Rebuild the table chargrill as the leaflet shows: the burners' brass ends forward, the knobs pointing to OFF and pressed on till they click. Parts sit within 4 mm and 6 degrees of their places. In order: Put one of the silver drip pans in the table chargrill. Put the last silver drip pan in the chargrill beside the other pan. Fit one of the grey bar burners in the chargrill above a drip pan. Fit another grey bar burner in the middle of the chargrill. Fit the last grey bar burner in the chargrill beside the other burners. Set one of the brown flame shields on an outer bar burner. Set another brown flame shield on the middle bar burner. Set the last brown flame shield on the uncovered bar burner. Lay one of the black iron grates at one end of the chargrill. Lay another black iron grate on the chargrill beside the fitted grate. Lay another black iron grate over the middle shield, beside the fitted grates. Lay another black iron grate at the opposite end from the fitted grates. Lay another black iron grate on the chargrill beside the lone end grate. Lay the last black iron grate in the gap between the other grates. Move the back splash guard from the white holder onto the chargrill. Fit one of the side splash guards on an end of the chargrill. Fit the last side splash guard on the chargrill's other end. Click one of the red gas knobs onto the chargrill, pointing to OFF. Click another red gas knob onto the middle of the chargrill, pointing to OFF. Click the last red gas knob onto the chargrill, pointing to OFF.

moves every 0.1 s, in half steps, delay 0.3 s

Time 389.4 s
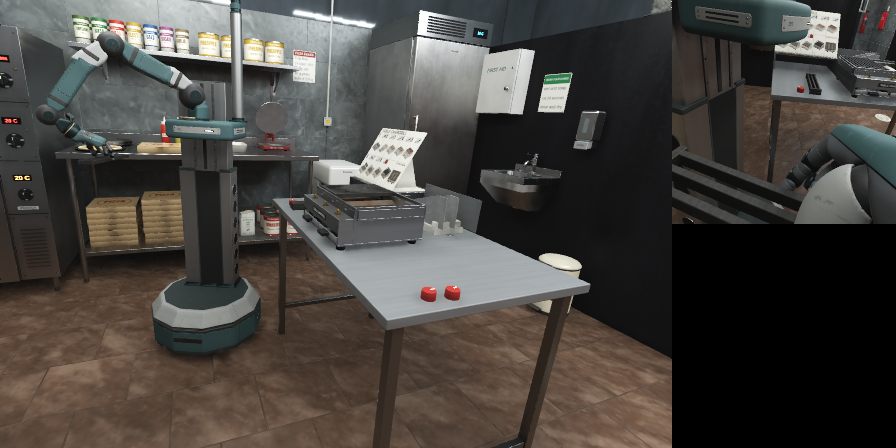C516 R258554634499583555600500503027t514518624i514576625m507545562e276445637

R502496498 B534502550
B537502556
B539502559
B542503563
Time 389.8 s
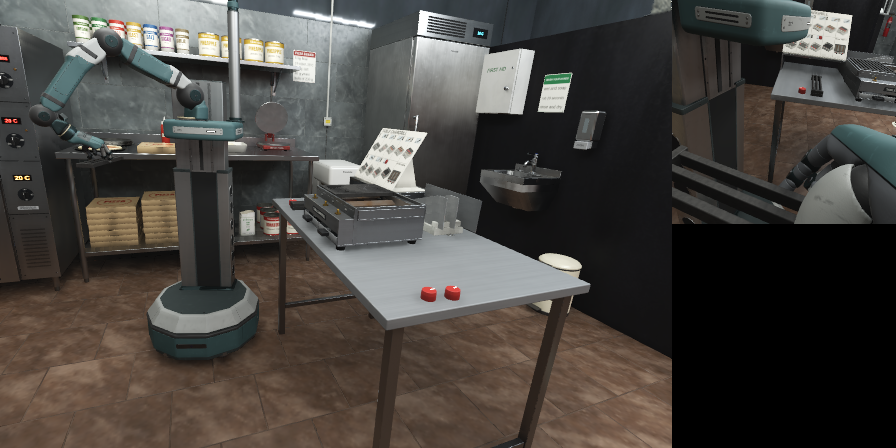C516 R267554613492583555599500515027t514518624i514576625m507545562e285445618

B544503568
B547503569
B549503572
R502496498 B551504577
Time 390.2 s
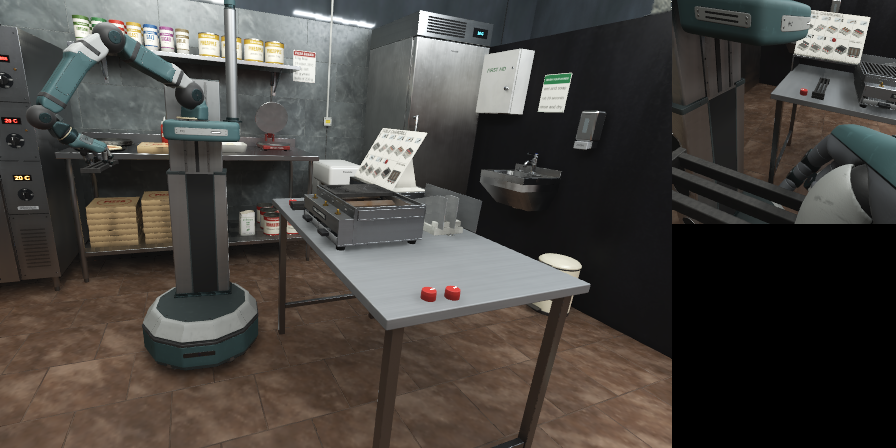C516 R284554585482583552595500532027t513518624i514576625m507545562e301445593

B552504579
B554504580
B555505582
B555505584
